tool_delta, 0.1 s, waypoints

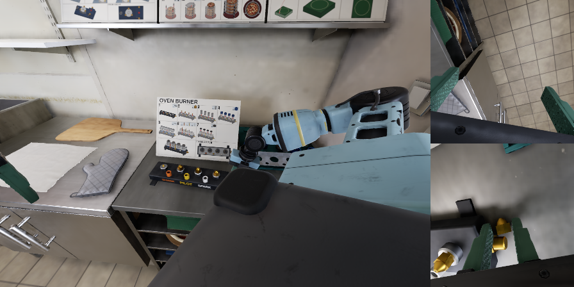R 89 509 463, -25 97 5, 95 26 -19, 26. L -315 199 95, 0 100 0, -57 0 -82, 110. Base. Head -55 36. Camera 538, 0 59 81, 100 0 0

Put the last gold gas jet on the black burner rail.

R500500513 L500500499 B500500500 E505500
